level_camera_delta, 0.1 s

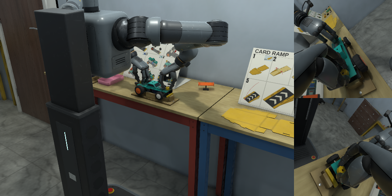R 89 590 1452, -3 100 0, -98 -3 17, 15, tips 17 31 123, 25 63 124, 6 62 124, -13 41 58. L -56 589 1556, 4 100 0, -82 3 57, 14, tips 17 -30 123, 25 -60 124, 6 -62 124, -13 -40 59. Base. Camera 673, -2 41 91, 100 4 0

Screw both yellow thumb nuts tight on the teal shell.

R499499499500548500485t502517495i499491497m500492497r500501499 L500500502500547501486t502483495i499508497m500508497r500499499 B500500500
